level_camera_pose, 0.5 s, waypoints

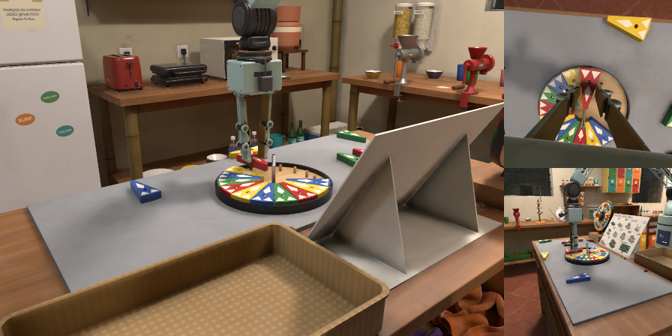R 5 339 1072, 0 100 0, 85 0 53, 39. Base. Camera 431, 0 34 94, 100 1 0
R501585518500600500585500553039 B500500500

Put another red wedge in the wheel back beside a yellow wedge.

R501588518500600500585500553028
